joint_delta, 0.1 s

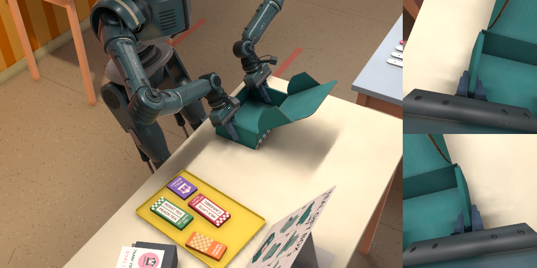R joints 71 37 -108 119 -150 75 -82, 423 -114 30, 51 0 -86, 0 -100 0, 9. L joints 81 34 -119 119 31 -71 106, 422 120 31, 52 1 -85, 0 -100 -1, 9. Torso joints 380. Base. Camera 1030 -1201 1179, -42 61 -68, 84 55 -3

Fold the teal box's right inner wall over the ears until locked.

R485494493478485483503498 L495495498491501504499491 B500500500
